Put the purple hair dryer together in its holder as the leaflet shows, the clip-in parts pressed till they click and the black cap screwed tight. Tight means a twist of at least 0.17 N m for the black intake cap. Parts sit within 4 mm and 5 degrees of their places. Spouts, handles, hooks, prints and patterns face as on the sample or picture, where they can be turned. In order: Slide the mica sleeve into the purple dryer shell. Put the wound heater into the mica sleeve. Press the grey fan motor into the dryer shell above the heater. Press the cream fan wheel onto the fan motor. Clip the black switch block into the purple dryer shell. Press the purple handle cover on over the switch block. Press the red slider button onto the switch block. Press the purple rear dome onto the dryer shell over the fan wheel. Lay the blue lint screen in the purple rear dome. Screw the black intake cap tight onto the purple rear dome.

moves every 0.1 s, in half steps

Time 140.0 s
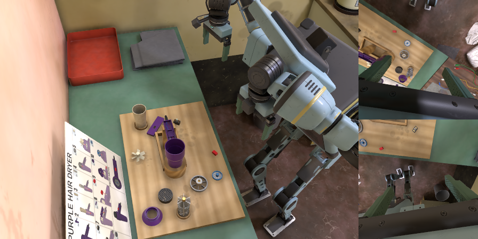C550 R537703506500600499447501585110e561662579 L558700413499600501553501415110e616668368

hold
B504500494
B514501480
B527501462
B537501448
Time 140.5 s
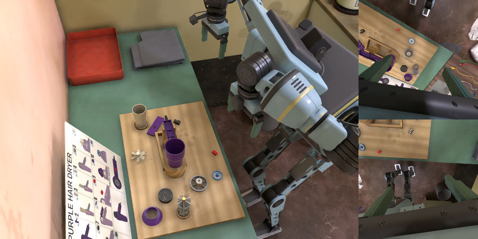C550 R534702510499600499454501589110e562662580 L547700416499600500546501411110e605668367

B543501441
B542501441
B536501448
B525501464
B512501483
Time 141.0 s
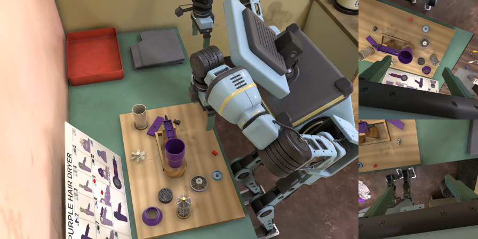C550 R523703519500600499470501596110e565662583 L519700424500600501530501404110e566668366

hold
hold
hold
hold
hold
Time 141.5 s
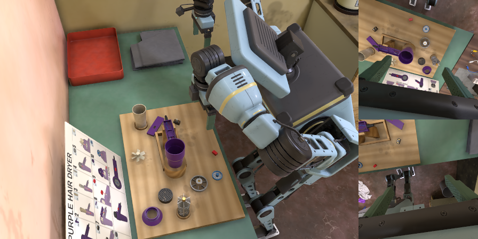C550 R524703519500600499470501595110e566662583 L520700424500600501530501405110e566668366

hold
hold
hold
hold
hold
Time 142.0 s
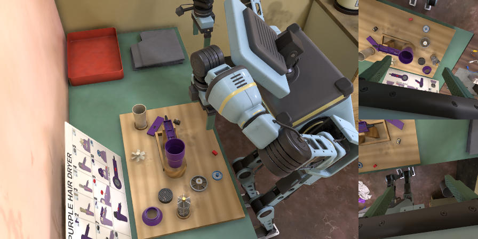C550 R524703519500600499470501595110e565662583 L520700424500600501530501405110e566668366

hold
R499498504497502500500
R494498508496502501500
R490498515493504501500e507512513
R486498520493506501500e510514516
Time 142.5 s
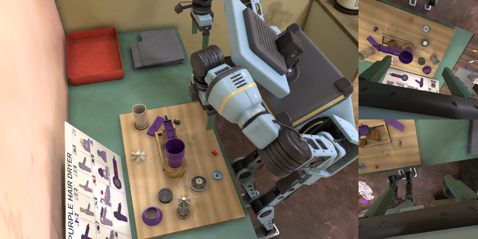C550 R523702522499600495473504596110e566664585 L520700424500600501530501405110e566668366

R484496524490506501500e510522521
R483498528487506501500e508530526
R480498534484508501500e510536530
R476502538483510503500e510542533
R473504541480508503500e508546534
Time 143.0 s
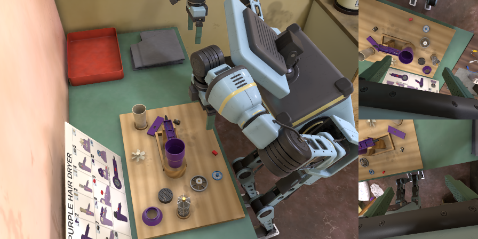C550 R517702530496598482479517596110e568672592 L520700424499600501530501405110e566668366

R471510542479508501500e505554534
R468514542479508501500e500558531
R466520542477506500500e495564530
R464526541477504500500e490566527
R463534534477504497500e484572524
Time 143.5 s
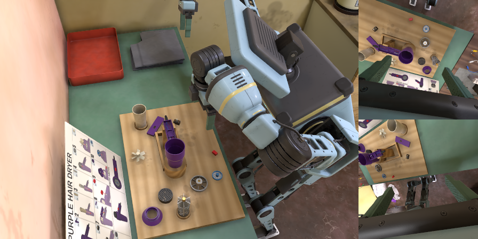C550 R508707541495592461484538591110e568689601 L520700424499600501530501405110e566668366

R460540528477502497500e477570517
R456544518480498497500e470574512
R455548508480496497500e460574505
R453554495482494496500e455572499
R452554482483490497500e448564492
